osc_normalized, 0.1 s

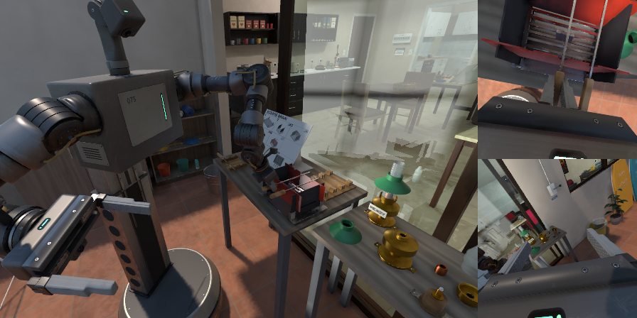R 444 -432 390, 93 32 -17, 28 -94 -21, 110. L 531 165 113, 29 33 -90, 75 -66 0, 13. Base. Camera 683 -586 634, -33 83 -45, 94 34 -4

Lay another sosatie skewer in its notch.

[0.000, 0.000, 0.000, 0.000, 0.000, 0.000, -1.00, 0.001, -0.002, 0.003, 0.000, 0.000, 0.000, 0.45, 0.000, 0.000, 0.000]
